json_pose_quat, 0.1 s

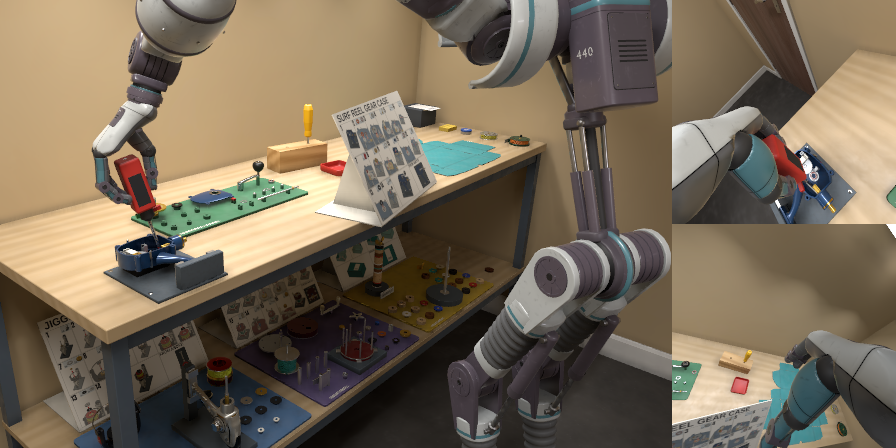R 597 68 567, 0 0 -100, 100 0 0, 119, tips 21 -14 152, 30 130 154, 6 130 155. L 297 817 183, 1 -27 -96, 17 -95 27, 36, tips 21 -29 153, 29 -84 154, 5 -86 154. Base. Camera -923 989 584, 83 -42 -37, -44 -90 3
{"right": {"position": [0.597, 0.068, 0.567], "rotation": [0.001, 0.708, 0.706, 0.001], "gripper": 0.119, "thumb": [0.021, -0.014, 0.152], "index": [0.030, 0.130, 0.154], "middle": [0.006, 0.130, 0.155]}, "left": {"position": [0.297, 0.817, 0.183], "rotation": [0.135, 0.987, 0.085, -0.008], "gripper": 0.036, "thumb": [0.021, -0.029, 0.153], "index": [0.029, -0.084, 0.154], "middle": [0.005, -0.086, 0.154]}, "base": [0.000, 0.000, 0.000]}

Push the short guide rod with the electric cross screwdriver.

{"left": {"position": [0.296, 0.817, 0.185], "gripper": 0.021, "thumb": [0.026, -0.063, 0.142], "index": [0.029, -0.062, 0.147], "middle": [0.006, -0.074, 0.150]}}
